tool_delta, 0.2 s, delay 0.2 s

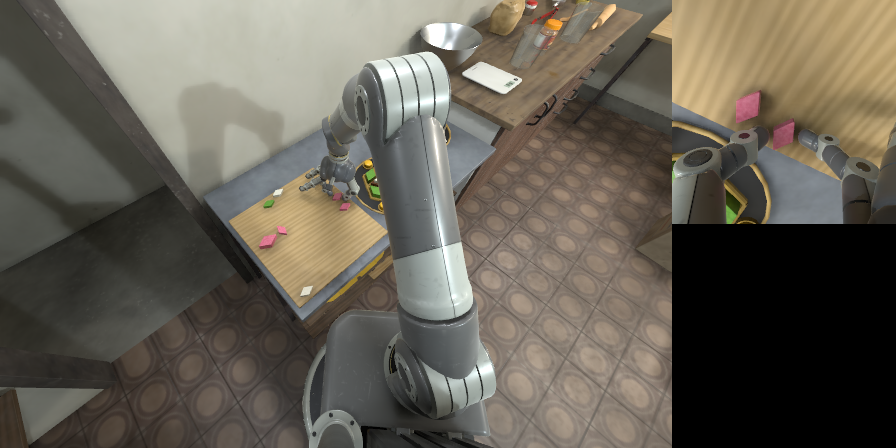R 5 746 602, -2 100 1, -94 -2 35, 33, tips 0 -29 176, 30 122 159, 0 27 178, -30 124 157. Camera 783, 0 84 54, 100 0 0

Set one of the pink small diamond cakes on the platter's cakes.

R500500500500500500490t500505500i500502498m500495500r500500500
